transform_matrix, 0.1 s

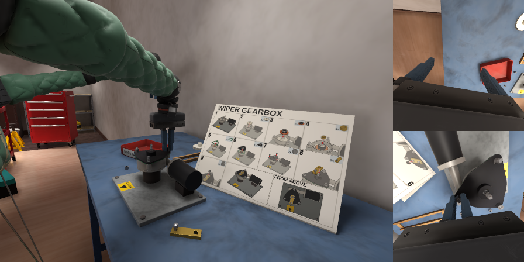R 716 -287 979, 0 -1 -100, -100 -8 0, 12. L 809 275 1124, 0 0 -100, 0 -100 0, 110. Camera 518 -903 1183, 44 87 -22, 90 -44 3
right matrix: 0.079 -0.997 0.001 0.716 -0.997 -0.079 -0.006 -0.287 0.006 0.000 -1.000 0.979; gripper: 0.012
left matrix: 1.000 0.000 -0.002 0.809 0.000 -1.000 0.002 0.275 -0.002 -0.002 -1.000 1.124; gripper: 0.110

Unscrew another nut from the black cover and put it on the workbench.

right matrix: 0.523 -0.852 0.002 0.716 -0.852 -0.523 -0.004 -0.285 0.004 0.000 -1.000 0.978; gripper: 0.007
left matrix: 1.000 0.000 -0.001 0.809 0.000 -1.000 0.001 0.275 -0.001 -0.001 -1.000 1.124
